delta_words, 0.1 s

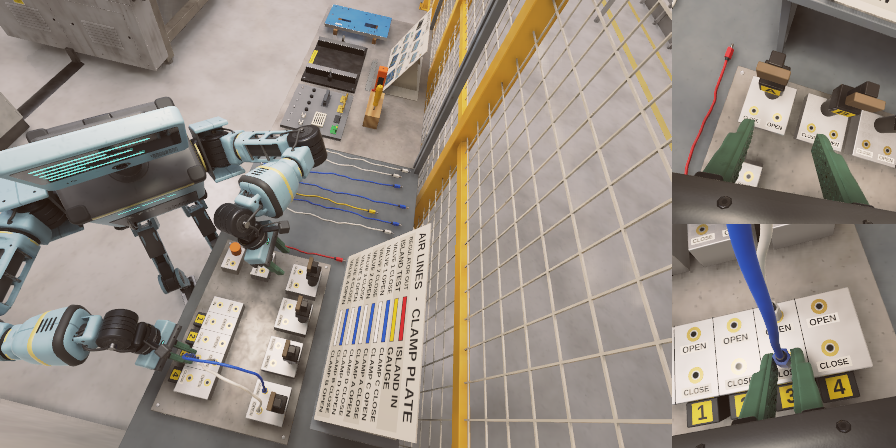R -290 970 146, 56 82 -13, -21 -1 -98, 14. L -57 828 374, 49 87 -6, -13 1 -99, 56. Base. Camera 1062, 10 85 52, 99 -11 0

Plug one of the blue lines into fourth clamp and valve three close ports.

R right 4 down 1 away 2 tipnear 1 tipright 2 close 14 L right 0 tipaway 0 B500500500
